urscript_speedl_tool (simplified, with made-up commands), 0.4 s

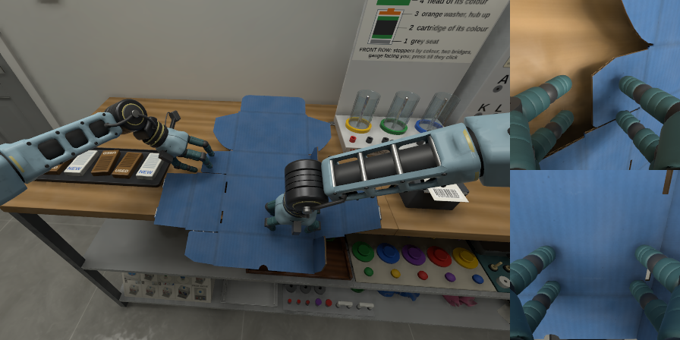R 86 494 333, 2 94 34, 100 0 -7, 68, tips 19 -42 131, 19 42 131, -19 42 131, -19 -42 131. L -148 449 499, 57 78 24, 82 -52 -25, 40, tips 18 28 131, 19 -28 131, -19 -28 131, -19 28 131. Base. Camera 1350, 0 70 72, 100 0 0

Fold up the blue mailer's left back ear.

right: speedl(in_tool([0.000, 0.000, 0.000, 0.00, 0.00, 0.00]), a=5)
right: rq_move(100)
right: set_thumb([0.000, -0.005, -0.001])
right: set_index([0.000, -0.003, 0.000])
right: set_middle([0.000, 0.000, 0.000])
right: set_ring([0.000, 0.000, 0.000])
left: speedl(in_tool([0.000, 0.140, -0.007, 0.19, 0.01, 0.00]), a=5)
left: rq_move(164)
left: set_thumb([0.000, 0.000, 0.000])
left: set_index([0.000, 0.000, 0.000])
left: set_middle([0.000, 0.000, 0.000])
left: set_ring([0.000, 0.000, 0.000])
set_base([0.000, 0.000, 0.000])
